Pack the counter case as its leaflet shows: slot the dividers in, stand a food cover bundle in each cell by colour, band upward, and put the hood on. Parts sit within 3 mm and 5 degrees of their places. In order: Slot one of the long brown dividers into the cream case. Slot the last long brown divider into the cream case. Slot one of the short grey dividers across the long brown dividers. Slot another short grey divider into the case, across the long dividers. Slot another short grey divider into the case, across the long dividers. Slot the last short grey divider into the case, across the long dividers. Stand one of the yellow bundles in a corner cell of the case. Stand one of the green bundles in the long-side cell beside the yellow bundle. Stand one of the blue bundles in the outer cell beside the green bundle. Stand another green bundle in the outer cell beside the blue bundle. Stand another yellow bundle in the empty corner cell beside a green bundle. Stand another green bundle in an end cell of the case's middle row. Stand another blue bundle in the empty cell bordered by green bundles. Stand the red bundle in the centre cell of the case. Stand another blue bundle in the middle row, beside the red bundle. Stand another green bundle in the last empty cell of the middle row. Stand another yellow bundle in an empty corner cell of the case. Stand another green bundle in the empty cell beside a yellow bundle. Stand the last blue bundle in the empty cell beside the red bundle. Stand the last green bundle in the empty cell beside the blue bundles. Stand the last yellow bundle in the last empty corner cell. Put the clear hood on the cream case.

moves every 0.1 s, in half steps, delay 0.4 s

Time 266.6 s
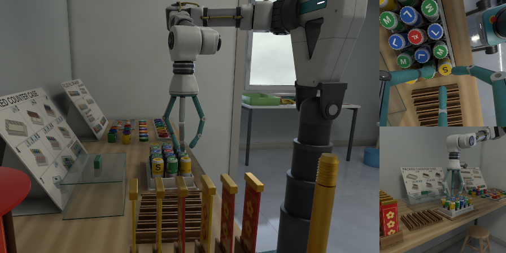C512 R497555437502600497584497446035t500476699i521512699m479512699e491454526

R387498454500452504500
R387498454500452504500e500510433
R388498455499454503500
R388496455500454504500
R398498459500458504500
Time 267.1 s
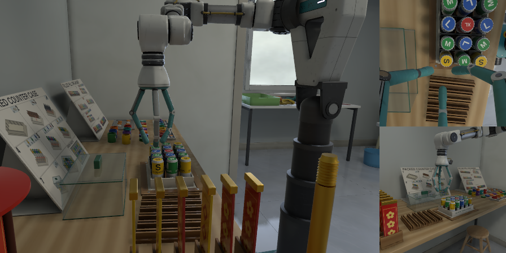C512 R476551429502600499596498474036t500475699i521512699m479512699e490452516

R412500463500462504500
R438508473501472502500
R458514482501482502500
R479514490501490502500
hold
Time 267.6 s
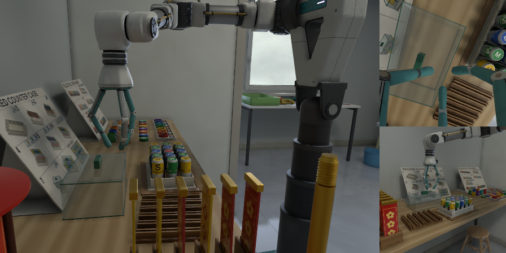C512 R453551420501600499600499505036t500475699i522512699m479512699e490455501

R499500498499498503500
hold
hold
hold
R501516502
